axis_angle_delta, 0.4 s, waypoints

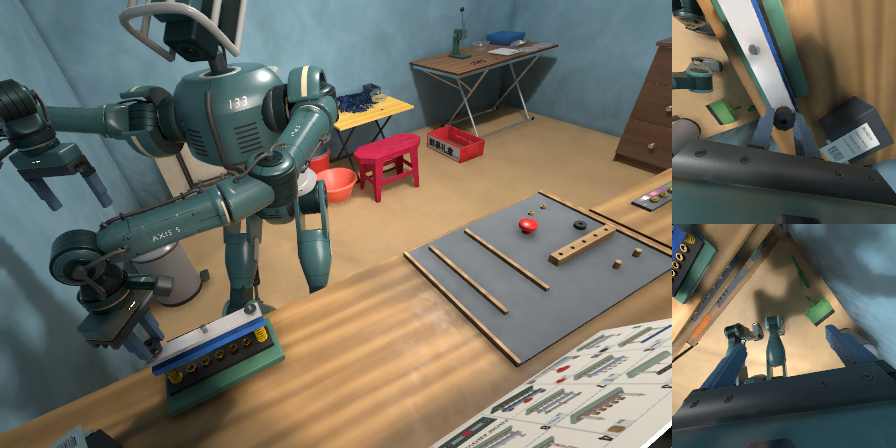R 329 -255 310, 0 0 -100, 0 -100 0, 110. L 557 -43 150, 0 0 -100, 100 -7 0, 27. Base. Camera 858 372 623, -79 -14 -60, -8 99 -13

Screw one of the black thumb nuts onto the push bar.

left position: 0.0 0.0 -0.4; rotation: 0.26 0.91 0.31 0.1; gripper: 1.8
base: 0.0 0.0 0.0
